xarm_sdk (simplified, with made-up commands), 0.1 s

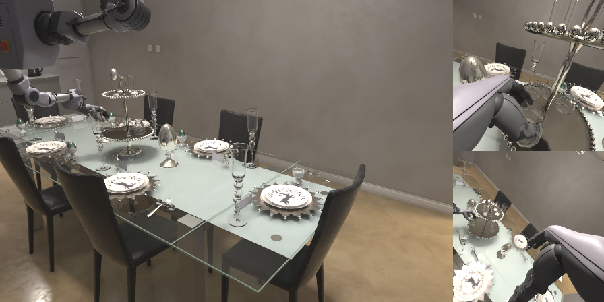R 216 -313 809, 0 0 -100, 100 0 0, 96, tips 15 -12 123, 26 105 124, 5 106 125, -16 106 122, -40 102 103. L 616 148 243, 16 -71 -69, -97 -22 0, 37, tips 15 -20 124, 23 -72 125, 5 -73 125, -12 -43 55, -28 -40 51. Base. Camera -1013 -1297 791, 87 34 -35, 36 -93 0
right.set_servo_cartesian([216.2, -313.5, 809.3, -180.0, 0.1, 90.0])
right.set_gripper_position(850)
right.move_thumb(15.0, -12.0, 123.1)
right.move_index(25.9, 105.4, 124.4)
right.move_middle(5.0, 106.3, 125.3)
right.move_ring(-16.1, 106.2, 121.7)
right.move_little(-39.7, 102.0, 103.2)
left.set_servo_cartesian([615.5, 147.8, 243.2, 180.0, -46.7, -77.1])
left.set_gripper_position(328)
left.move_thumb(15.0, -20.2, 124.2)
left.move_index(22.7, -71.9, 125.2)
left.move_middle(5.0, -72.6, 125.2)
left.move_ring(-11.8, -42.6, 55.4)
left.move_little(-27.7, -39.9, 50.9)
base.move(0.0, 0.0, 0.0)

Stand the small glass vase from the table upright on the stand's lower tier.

right.set_servo_cartesian([216.2, -313.2, 809.3, -180.0, 0.0, 90.0])
left.set_servo_cartesian([621.3, 124.7, 221.6, 180.0, -46.2, -76.8])
left.set_gripper_position(200)
left.move_thumb(15.8, -31.2, 122.5)
left.move_index(22.7, -67.0, 124.4)
left.move_middle(5.0, -66.2, 123.4)
left.move_ring(-11.6, -42.6, 55.3)
left.move_little(-27.3, -39.2, 51.3)
